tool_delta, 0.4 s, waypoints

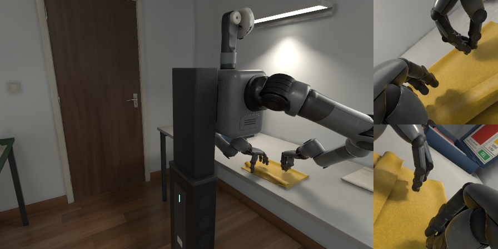R 527 522 1060, -5 98 19, -21 -20 96, 0, tips 16 40 122, 24 52 125, 6 50 124, -13 51 121. L 401 532 1102, 21 97 12, -83 24 -51, 88, tips 16 6 123, 28 -99 124, 6 -99 124, -17 -99 121. Base. Camera 561, 0 26 97, 100 0 0

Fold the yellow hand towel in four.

R500497514t501503500i500497499m500499500r499501500 L499500503501500500499t503500501i500500500m500500500r500501500 B500500500
